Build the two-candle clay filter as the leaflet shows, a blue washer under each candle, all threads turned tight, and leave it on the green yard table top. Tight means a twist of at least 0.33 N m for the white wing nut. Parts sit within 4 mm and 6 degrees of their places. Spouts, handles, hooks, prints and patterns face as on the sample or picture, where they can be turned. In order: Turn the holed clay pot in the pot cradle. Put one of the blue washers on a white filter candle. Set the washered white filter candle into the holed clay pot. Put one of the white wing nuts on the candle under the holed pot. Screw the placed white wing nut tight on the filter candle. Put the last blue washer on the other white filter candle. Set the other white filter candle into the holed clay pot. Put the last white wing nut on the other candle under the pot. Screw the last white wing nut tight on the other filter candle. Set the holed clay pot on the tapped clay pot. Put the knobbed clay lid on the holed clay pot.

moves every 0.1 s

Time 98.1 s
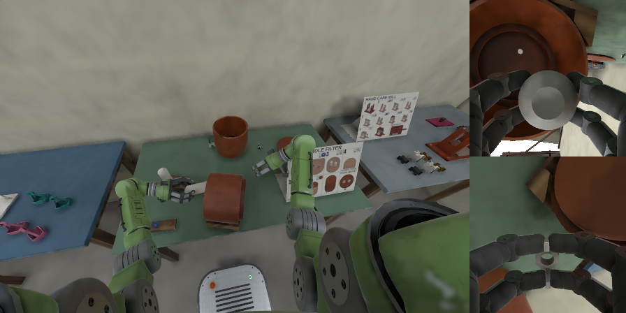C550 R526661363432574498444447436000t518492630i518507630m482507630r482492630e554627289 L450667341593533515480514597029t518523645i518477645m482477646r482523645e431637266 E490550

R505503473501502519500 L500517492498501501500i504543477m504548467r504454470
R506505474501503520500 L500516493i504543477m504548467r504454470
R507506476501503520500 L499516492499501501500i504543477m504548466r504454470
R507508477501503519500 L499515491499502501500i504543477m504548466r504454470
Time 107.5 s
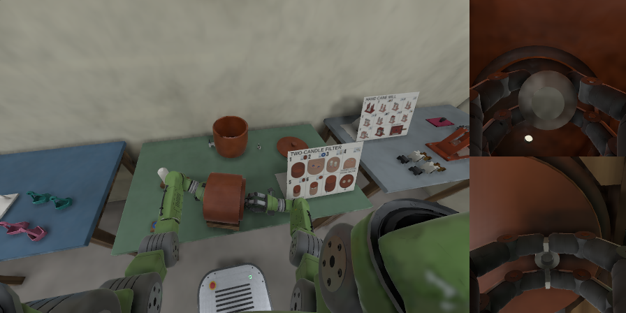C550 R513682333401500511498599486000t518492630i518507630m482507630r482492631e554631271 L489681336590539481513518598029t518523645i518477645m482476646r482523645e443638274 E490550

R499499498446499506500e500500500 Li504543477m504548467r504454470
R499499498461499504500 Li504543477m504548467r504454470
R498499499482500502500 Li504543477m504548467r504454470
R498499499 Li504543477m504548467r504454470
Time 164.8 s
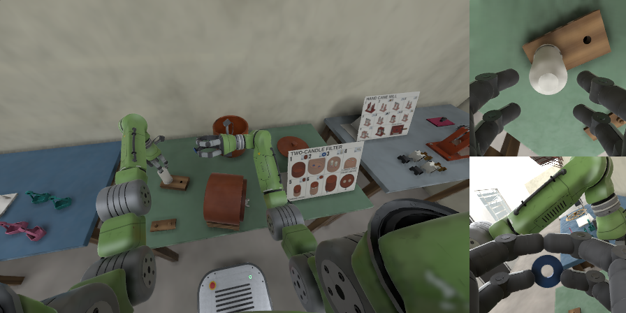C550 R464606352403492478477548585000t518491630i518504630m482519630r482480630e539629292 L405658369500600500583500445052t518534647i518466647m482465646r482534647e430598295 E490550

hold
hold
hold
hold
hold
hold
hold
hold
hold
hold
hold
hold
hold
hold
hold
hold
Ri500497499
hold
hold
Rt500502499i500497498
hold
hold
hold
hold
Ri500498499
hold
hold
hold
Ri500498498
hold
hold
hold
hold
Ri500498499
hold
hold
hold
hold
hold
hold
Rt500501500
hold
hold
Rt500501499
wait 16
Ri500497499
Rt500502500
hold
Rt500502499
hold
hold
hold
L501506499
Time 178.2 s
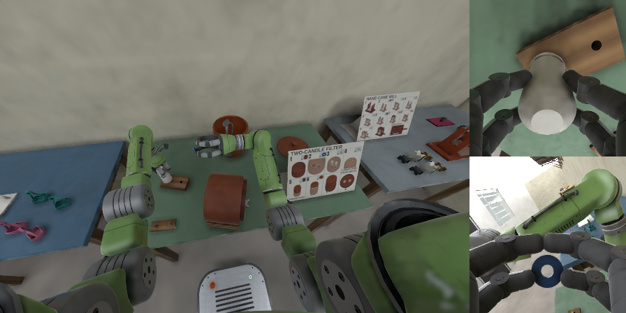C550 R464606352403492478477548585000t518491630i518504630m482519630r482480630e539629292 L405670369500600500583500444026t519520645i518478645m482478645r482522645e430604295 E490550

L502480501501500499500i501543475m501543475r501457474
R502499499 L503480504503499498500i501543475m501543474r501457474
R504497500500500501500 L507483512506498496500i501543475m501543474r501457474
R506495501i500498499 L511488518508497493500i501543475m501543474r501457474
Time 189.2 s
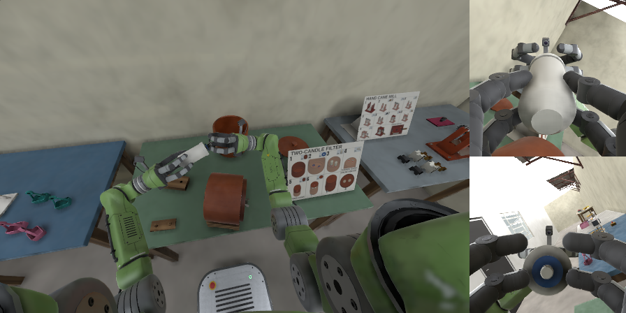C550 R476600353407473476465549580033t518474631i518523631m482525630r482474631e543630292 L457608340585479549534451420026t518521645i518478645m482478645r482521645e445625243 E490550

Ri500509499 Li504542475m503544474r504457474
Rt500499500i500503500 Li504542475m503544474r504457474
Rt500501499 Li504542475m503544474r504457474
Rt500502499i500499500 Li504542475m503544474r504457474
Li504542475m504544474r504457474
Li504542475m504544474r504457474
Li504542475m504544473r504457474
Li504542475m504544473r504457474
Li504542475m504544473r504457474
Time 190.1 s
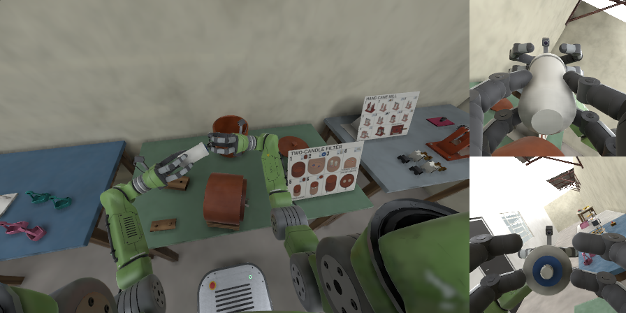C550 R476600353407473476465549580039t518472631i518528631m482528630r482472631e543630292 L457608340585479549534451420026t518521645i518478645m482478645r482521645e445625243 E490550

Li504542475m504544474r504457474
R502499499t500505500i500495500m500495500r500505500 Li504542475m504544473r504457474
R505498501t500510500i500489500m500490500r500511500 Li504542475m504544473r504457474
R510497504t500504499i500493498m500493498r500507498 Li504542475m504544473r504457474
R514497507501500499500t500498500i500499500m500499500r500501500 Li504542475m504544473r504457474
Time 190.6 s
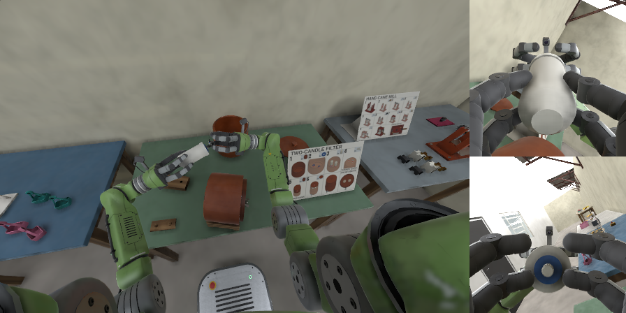C550 R479600354407473476466549580025t518479630i518520630m482520630r482480630e543630293 L457608340585479549534451420026t518521645i518478645m482478645r482521645e445625244 E490550

R517498509502501498500t500499500i500497500m500497500r500503500 L500499500501500501500i504542475m504544473r504457474
R518501510505502497500t500502500i500496501m500496501r500504501 L499500501i504542475m504544473r504457474
R520506511509504495500t500505500 L498500502502501501500i504542475m504544473r504457474
R521511511512505492500t500505500 L497501503502501501500i504542475m504544473r504457474
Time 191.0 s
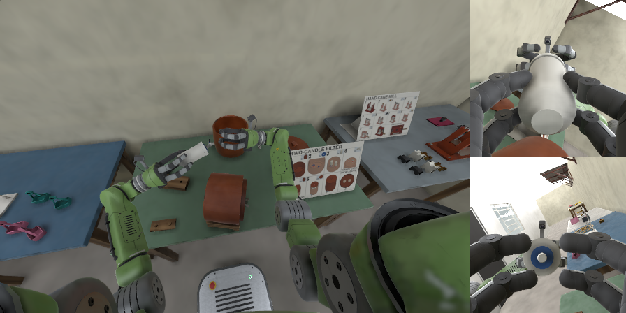C550 R487602359404481478472543586020t518480631i518517630m482517630r482483630e546628297 L457609341585479548534453418026t518521645i518478645m482478645r482521645e444625245 E490550

R521514511514506490500t500507497i500490495m500490495r500510495 L496501504502501502500i504542475m504544473r504457474
R522514511515506490500t500501500i500500501m500499500r500501500 L495501503503502502500i504542475m504544473r504457474
R523514510516506490500t500501499i500497499m500497499r500503499 L495501503503502502500i504542475m504544473r504457474
R523515511516506489500t500499501i500505502m500505502r500495502 L496501504503501502500i504542475m504544473r504457474
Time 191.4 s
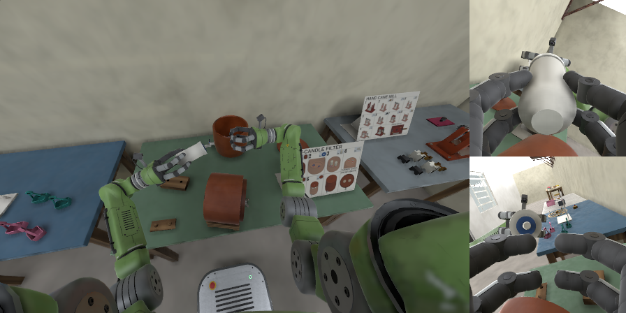C550 R496609364401499484485527595014t518484630i518513630m482513629r482487629e550626299 L455610342587480545533457416026t518521645i518478645m482478645r482521645e442625249 E490550

R524515511515505489500t500500501i500503501 L496501504502501502500i504542475m504544473r504457474
R525514511515504489500 L496501503502501503500i504542475m504544473r504457474
R526514511515504488500m500501501 L496501503503501503500i504542475m504544473r504457474
R526514511515504488500 L496501503503501502500i504542475m504544473r504457474
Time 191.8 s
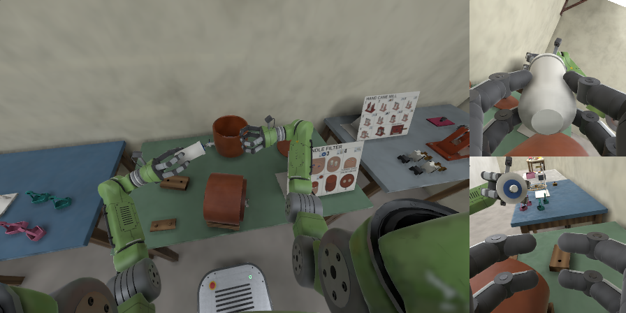C550 R507616370402518493494507600017t518483631i518516631m482517630r482483630e555625301 L453610344589482543533462414026t518521645i518478645m482478645r482521645e439625252 E490550

R527514510515504488500 L495501503503501502500i504542475m504544473r504457474
R528514510515503488500 L495501503502501502500i504542475m504544473r504457474
R530513510515503487500 L496501502502501502500i504542475m504544473r504457474
R531513509515502487500 L497501501503501502500i504542475m504544473r504457474
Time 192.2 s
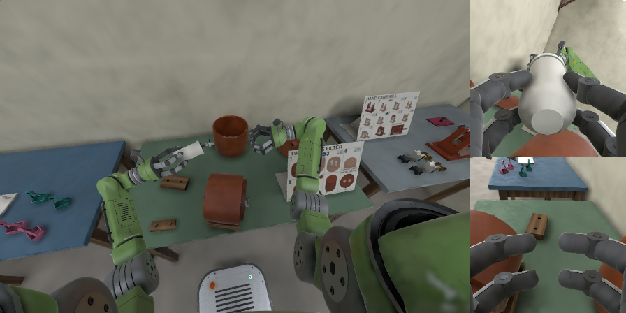C550 R519622375406535503498486599017t518484631i518516631m482516631r482483630e559624302 L451611346590483541533465412026t518521645i518478645m482478645r482521645e437625255 E490550

R531513509515502487500 L497501500503500502500i504542475m504544473r504457474
R532512509514501487500 L497500499503500502500i504542475m504544473r504457474
R533511508514501487500 L497501498502500502500i504542475m504544473r504457474
R534511507513500486500 L497501498502500502500i504542475m504544473r504457474
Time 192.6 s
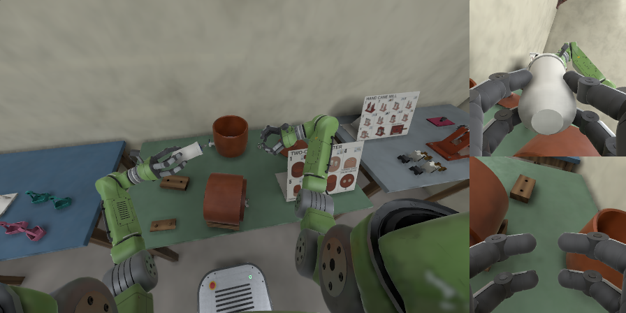C550 R533629379414550513495466594017t518484631i518516631m482516631r482483630e563623302 L450612346590484540534469411026t518521645i518478645m482478645r482521645e436625256 E490550

R531509506512500487500 L498501498502500502500i504542475m504544473r504457474
R525506505509500490500 L498501498502500501500i504542475m504544473r504457474
R516505503506500493500 L499500499502500501500i504542475m504544473r504457474
R507502501 Li504542475m504544473r504457474
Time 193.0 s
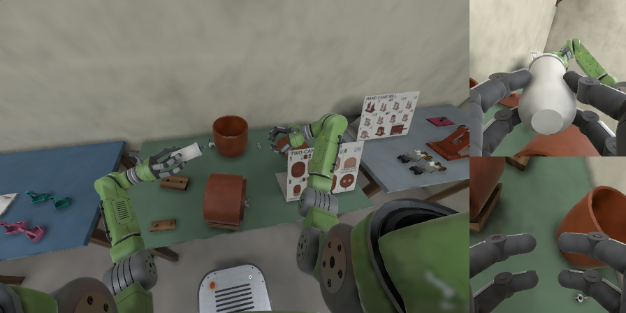C550 R542632382421559519489456589017t518484631i518516631m482516631r482483630e565622302 L449612346591485539534473410026t518521645i518478645m482478645r482521645e435625257 E490550

Li504542475m504544473r504457474
Li504542475m504544473r504457474
Li504542475m504544473r504457474
Li504542475m504544473r504457474
Li504542475m504544473r504457474
Li504542475m504544473r504457474
R499499499 Li504542475m504544473r504457474
Li504542475m504544473r504457474
Li504542475m504544473r504457474
Li504542475m504544473r504457474
Li504542475m504544473r504457474
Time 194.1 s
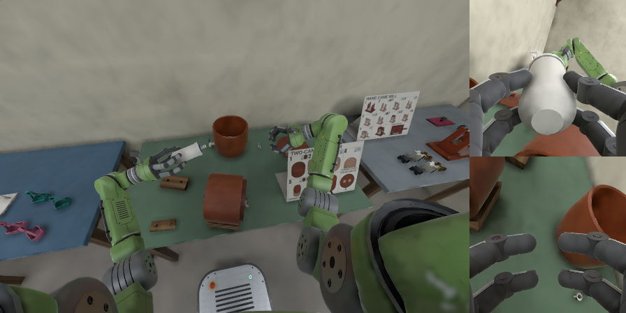C550 R542632382422559519489457589017t518484631i518516631m482516631r482483630e566622303 L449612346591485539534473410026t518521645i518478645m482478645r482521645e435625257 E490550

Li504542475m504544473r504457474 B505498508
Li504542475m504544473r504457474 B513494522
L499500500i504542475m504544473r504457474 B524489539
Li504542475m504544473r504457474 B533485552
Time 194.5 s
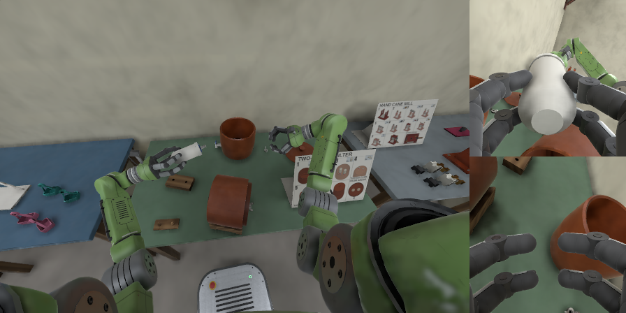C549 R542631383422559520489456589017t518484631i518516631m482516631r482483630e566622305 L449612347591485539534473410026t518521645i518478645m482478645r482521645e435625260 E490550

Li504542475m504544473r504457474 B540483563
Li504542475m504544473r504457474 B544481570
Li504542475m504544473r504457474 B545481572
Li504542475m504544473r504457474 B543482568
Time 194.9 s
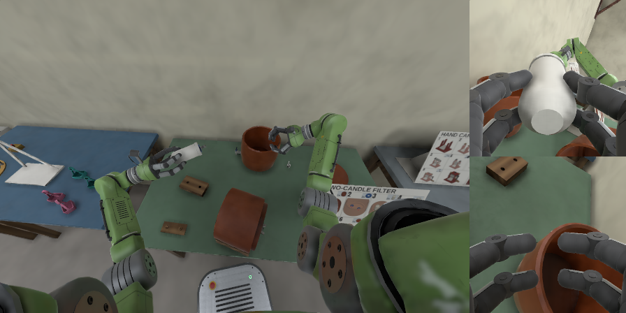C550 R542632382422559519489457590017t518484631i518516631m482516631r482483630e566622298 L449613346591485539534472410026t518521645i518478645m482478645r482521645e435625255 E490550

Li504542475m504544473r504457474 B538485560
R498497495 Li504542475m504544473r504457474 B530487549
Li504542475m504544473r504457474 B521491535
Li504542475m504544473r504457474 B510495518
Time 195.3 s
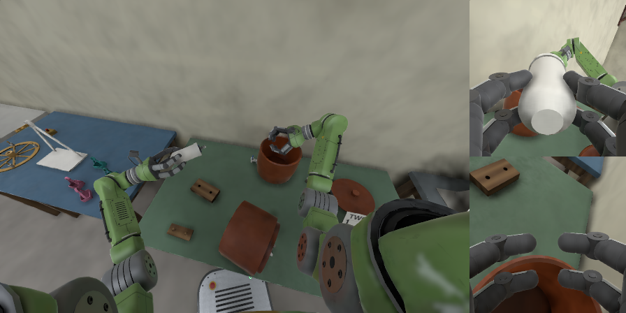C550 R542632381422559519489457589017t518484631i518516631m482516631r482483630e566622299 L449613345591485539534472410026t518521645i518478645m482478645r482521645e436625254 E490550

Li504542475m504544473r504457474
Li504542475m504544473r504457474
Li504542475m504544473r504457474
Li504542475m504544473r504457474
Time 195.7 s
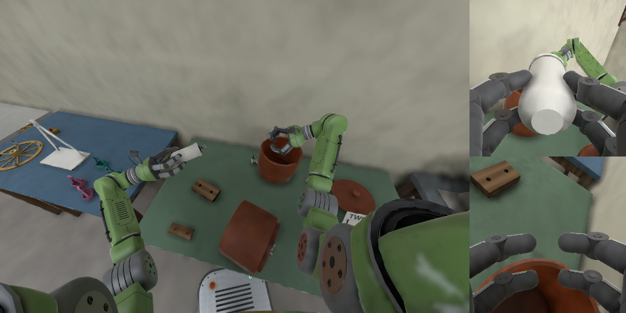C550 R542631382422559519489456589017t518484631i518516631m482516631r482483630e565623303 L449612346591485539534473410026t518521645i518478645m482478645r482521645e435625258 E490550

Li504542475m504544473r504457474
Li504542475m504544473r504457474
Li504542475m504544473r504457474
Li504542475m504544473r504457474
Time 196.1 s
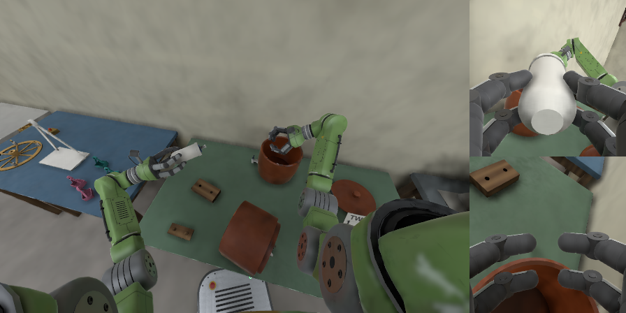C550 R542632382422559519489457589017t518484631i518516631m482516631r482483630e566622302 L449613346591485539534472410026t518521645i518478645m482478645r482521645e435625256 E490550

Li504542475m504544473r504457474
Li504542475m504544473r504457474
R502500500501500499500 Li504542475m504544473r504457474
R511504504503499496500 L499500500501500501500i504542475m504544473r504457474
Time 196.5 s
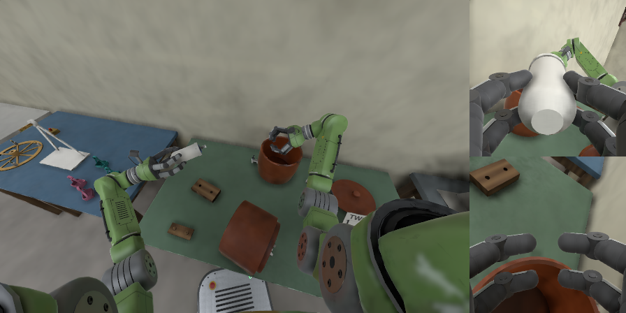C550 R543632382422560520488456589017t518484631i518516631m482516631r482483630e566622303 L449612346591485539534473410026t518521645i518478645m482478645r482521645e435625257 E490550

R523508508505498493500 L498501499i504542475m504544473r504457474
R535512510508496490500 L498502497502500502500i504542475m504544473r504457474
R543514511510495487500 L498502496503500502500i504542475m504544473r504457474
R548513510510494485500 L498502497503500502500i504542475m504544473r504457474
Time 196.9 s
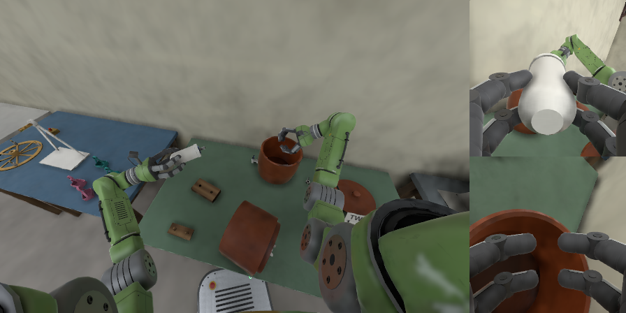C550 R556637386429567522478449583017t518484631i518516631m482516631r482483630e570620306 L449613345591486539535476409026t518521645i518478645m482478645r482521645e435625257 E490550

R549512508509493483500 L497502497503499502500i504542475m504544473r504457474
R549511505508492483500 L496502497503499503500i504542475m504544473r504457474
R549510502507492483500 L496502497503500503500i504542475m504544473r504457474
R548512498505491484500 L497502497503500502500i504542475m504544473r504457474
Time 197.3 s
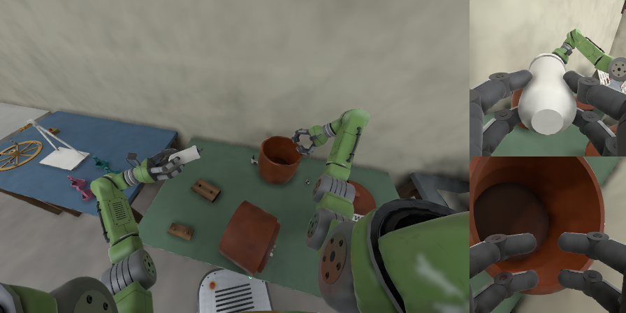C550 R580643389445580523454448572017t518484631i518516631m482516631r482483630e577615310 L447615344591488539537482409026t518521645i518478645m482478645r482521645e434625257 E490550

R546515495504490484500 L497502497503500502500i504542475m504544473r504457474
R544518491502489484500 L497501497503500502500i504542475m504544473r504457474
R541521488501488484500 L497501497503500503500i504542475m504544473r504457474
R535525485500487484500 L497502497503500503500i504542475m504544473r504457474
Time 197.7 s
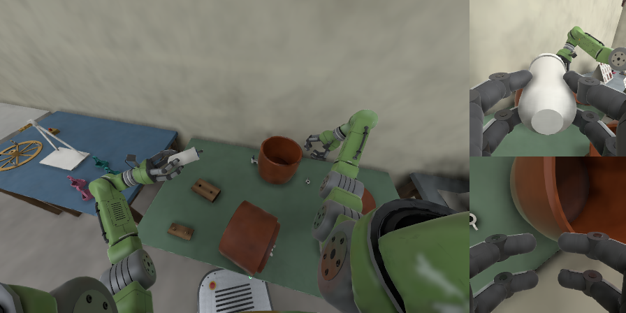C550 R598652386460590517433458561017t518484631i518516631m482516631r482483630e583612311 L446616344592490539537487408026t518521645i518478645m482478645r482521645e434625257 E490550

R529528485499487484500 L496502497503500502500i504542475m504544473r504457474
R522531485498487485500 L496502497503500502500i504542475m504544473r504457474
R515533487498487485500 L496502497503500502500i504542475m504544473r504457474
R508535488498487485500 L497502497503499502500i504542475m504544473r504457474
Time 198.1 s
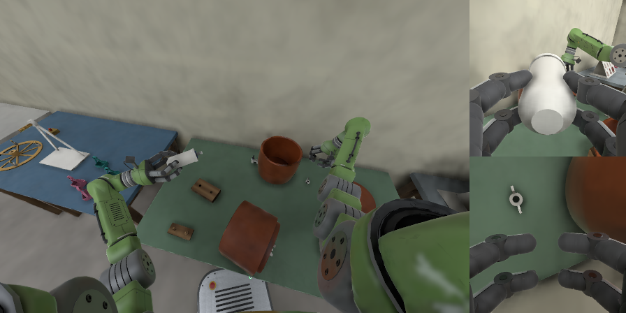C550 R608666380477597508415476547017t518484631i518516631m482516631r482483630e582616310 L445617343592491539538492408026t518521645i518478645m482478645r482521645e433625257 E490550

R503536490497487485500 L497502497503499502500i504542475m504544473r504457474
R499535492497487486500 L497501497502500502500i504542475m504544473r504457474
R497533493497488487500 L497501497502500502500i504542475m504544473r504457474
R497527495498491489500 L497501498502500501500i504542475m504544473r504457474
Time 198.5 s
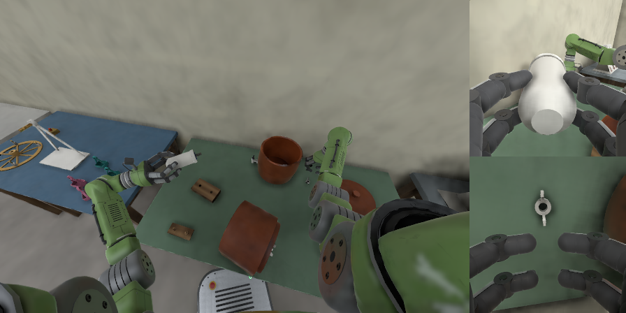C550 R608681377495600501405495532017t518484631i518516631m482516631r482483630e576622308 L444618342592493539539496408026t518521645i518478645m482478645r482521645e433626257 E490550

R497519496498493492500 L498501498i504542475m504544473r504457474
R498509498 L499500498501500500500i504542475m504544473r504457474
R499502498500499498500 Li504542475m504544473r504457474
Li504542475m504544473r504457474
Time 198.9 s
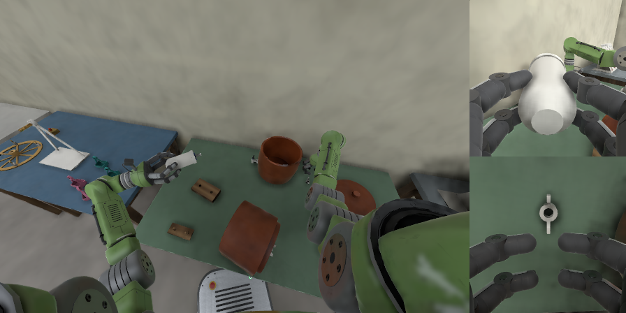C550 R608685376500600500404500527017t518484631i518516631m482516631r482483630e574624307 L444618342592493539539497408026t518521645i518478645m482478645r482521645e433626257 E490550

Li504542475m504544473r504457474
Li504542475m504544473r504457474
Li504542475m504544473r504457474
R499499500 L499499499i504542475m504544473r504457474
L498499499i504542475m504544473r504457474
Li504542475m504544473r504457474
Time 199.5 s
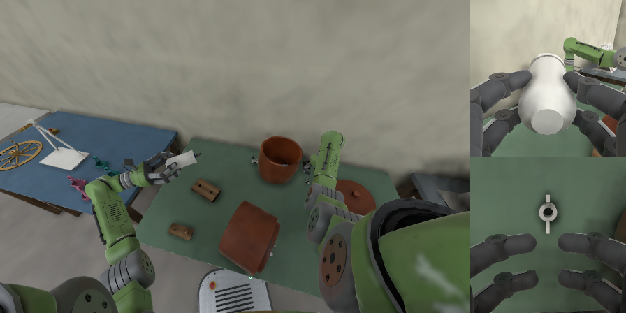C550 R608684377500600500404500527017t518484631i518516631m482516631r482483630e573624307 L443618342592493539539497408026t518521645i518478645m482478645r482521645e433626257 E490550

Li504542475m504544473r504457474
Li504542475m504544473r504457474
Li504542475m504544473r504457474
R498504495 Li504542475m504544473r504457474
R497511490 Li504542475m504544473r504457474
R496518486500501501500 Li504542475m504544473r504457474
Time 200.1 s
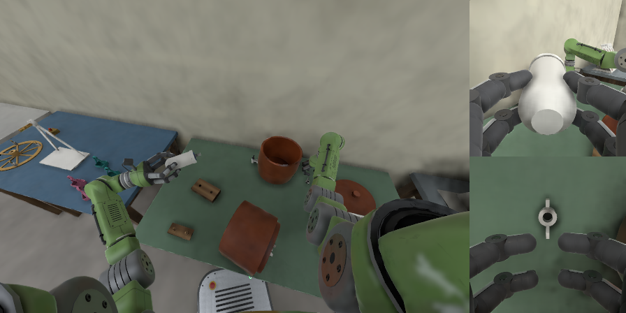C550 R607687375500600500404500527017t518484631i518516631m482516631r482483630e573626306 L443618342592493539539497408026t518521645i518478645m482478645r482521645e433626257 E490550

R496523486 Li504542475m504544473r504457474
R496524488500501500500 Li504542475m504544473r504457474
R498521493 Li504542475m504544473r504457474
R499516496 Li504542475m504544473r504457474
